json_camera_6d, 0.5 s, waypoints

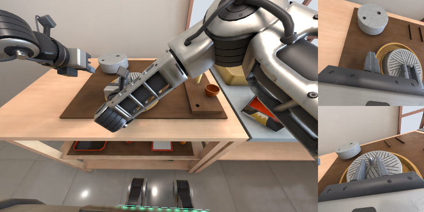R -110 -102 425, 3 -61 79, 100 4 -1, 31. L -260 -139 404, 6 -5 100, 100 4 -6, 0. Base. Camera 341, 0 -66 -75
{"right": {"position": [-0.110, -0.102, 0.425], "rotation": [0.025, -0.790, -0.612, 0.999, 0.036, -0.006], "gripper": 0.031}, "left": {"position": [-0.260, -0.139, 0.404], "rotation": [0.032, -0.998, -0.050, 0.998, 0.035, -0.059], "gripper": 0.000}, "base": [0.000, 0.000, 0.000]}

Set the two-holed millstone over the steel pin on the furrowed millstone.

{"right": {"position": [-0.107, -0.107, 0.409], "rotation": [0.028, -0.790, -0.612, 0.999, 0.039, -0.004], "gripper": 0.031}, "left": {"position": [-0.255, -0.146, 0.412], "rotation": [0.032, -0.998, -0.050, 0.998, 0.035, -0.059], "gripper": 0.037}, "base": [0.000, 0.000, 0.000]}
